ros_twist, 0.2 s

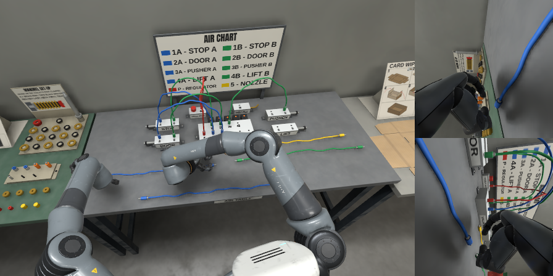R 559 -162 42, -26 -73 -64, 86 -47 18, 10, tips 17 28 107, 26 65 109, 6 44 75, -13 40 66. L 783 372 41, 24 72 -65, -97 16 -18, 9, tips 18 -28 108, 26 -65 109, 6 -44 74, -13 -40 67. Base. Camera 87 97 854, 57 -29 -77, -49 -87 -3

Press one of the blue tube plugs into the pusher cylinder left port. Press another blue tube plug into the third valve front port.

right_twist: {linear: {x: -0.001, y: -0.002, z: -0.097}, angular: {x: 0.00, y: 0.00, z: 0.00}}
right_gripper: {position: 0.010}
right_thumb: {thumb_x: 0.000, thumb_y: 0.000, thumb_z: 0.000}
right_index: {index_x: 0.000, index_y: 0.000, index_z: 0.000}
right_middle: {middle_x: 0.000, middle_y: 0.000, middle_z: 0.000}
right_ring: {ring_x: 0.000, ring_y: 0.000, ring_z: 0.000}
left_twist: {linear: {x: 0.003, y: 0.003, z: -0.093}, angular: {x: 0.05, y: 0.02, z: -0.04}}
left_gripper: {position: 0.010}
left_thumb: {thumb_x: 0.000, thumb_y: 0.000, thumb_z: 0.000}
left_index: {index_x: 0.000, index_y: 0.000, index_z: 0.000}
left_middle: {middle_x: 0.000, middle_y: 0.000, middle_z: 0.000}
left_ring: {ring_x: 0.000, ring_y: 0.000, ring_z: 0.000}
cmd_vel: {linear: {x: 0.000, y: 0.000}, angular: {z: 0.00}}
